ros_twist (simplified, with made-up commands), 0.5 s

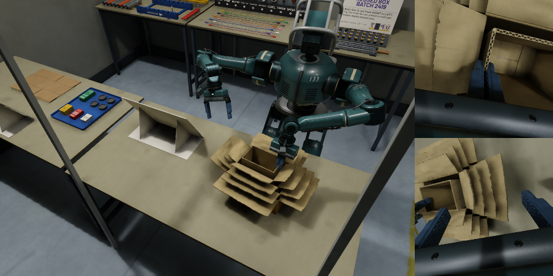R 466 -265 327, 33 33 -88, -7 -93 -37, 110. L 512 54 188, 26 -2 -96, -12 -99 -1, 3. Base. Camera 1374 221 1170, -62 -38 -69, -49 87 -4

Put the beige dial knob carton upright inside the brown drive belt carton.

right_twist: {linear: {x: 0.000, y: 0.000, z: 0.000}, angular: {x: 0.00, y: 0.00, z: 0.00}}
right_gripper: {position: 0.110}
left_twist: {linear: {x: -0.016, y: 0.003, z: -0.010}, angular: {x: 0.02, y: 0.02, z: -0.01}}
left_gripper: {position: 0.000}
cmd_vel: {linear: {x: 0.000, y: 0.000}, angular: {z: 0.000}}
